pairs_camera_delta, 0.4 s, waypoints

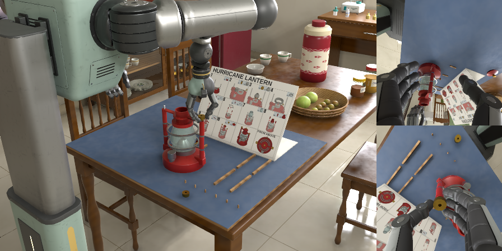R 48 -36 1486, 3 90 44, -99 9 -12, 21, tips 0 -19 145, 23 16 146, 0 19 147, -23 15 146. L -265 -147 1664, 38 88 29, 34 -42 84, 78, tips 0 48 145, 23 -47 147, 0 -47 147, -23 -46 147. Base. Camera 863, -3 -90 -44

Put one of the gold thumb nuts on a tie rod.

R: rotation rx=+1.3 ry=+48.2 rz=+23.6 grip=-14 thumb thumb_x=+0 thumb_y=+1 thumb_z=+0 index index_x=+0 index_y=-1 index_z=+0 middle middle_x=+0 middle_y=-4 middle_z=-1 ring ring_x=+0 ring_y=+1 ring_z=+0 | L: position x=-1 y=+1 z=+0 grip=-1 thumb thumb_x=+0 thumb_y=+1 thumb_z=+0 index index_x=+0 index_y=-1 index_z=+0 middle middle_x=+0 middle_y=+0 middle_z=+0 ring ring_x=+0 ring_y=+0 ring_z=+0 | base forward=+0 left=+0 turn_left=+0.0
